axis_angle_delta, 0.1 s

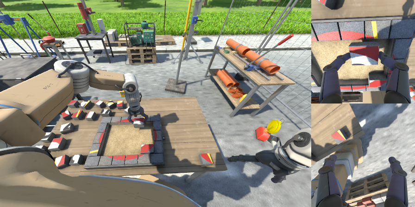R 307 -297 1006, 0 0 -100, -14 -99 0, 126, tips 0 -74 146, 0 74 147. L 412 269 896, 0 0 -100, 39 -92 0, 64, tips 0 43 146, 0 -37 147. Base. Camera 92 27 1485, 64 24 -73, 35 -94 0

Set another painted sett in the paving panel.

right position: 0.0 0.0 0.0; rotation: -0.98 -0.19 -0.07 0.1; thumb: 0.0 0.0 0.0; index: 0.0 0.0 0.0
left position: -0.1 -0.1 -1.8; rotation: -0.70 -0.66 -0.26 0.1; gripper: 4.9; thumb: 0.0 -1.2 -0.1; index: 0.0 1.8 -0.4
base: 0.0 0.0 0.0
